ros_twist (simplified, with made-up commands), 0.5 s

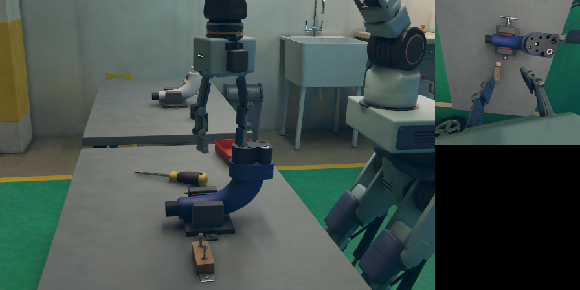R 519 319 212, 0 1 -100, -92 -39 -1, 71. Base. Camera 662 1175 476, -15 -94 -30, -99 15 2

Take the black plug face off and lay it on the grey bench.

twist: {linear: {x: -0.128, y: -0.147, z: 0.040}, angular: {x: -0.01, y: 0.00, z: -0.67}}
gripper: {position: 0.098}
cmd_vel: {linear: {x: 0.000, y: 0.000}, angular: {z: 0.000}}
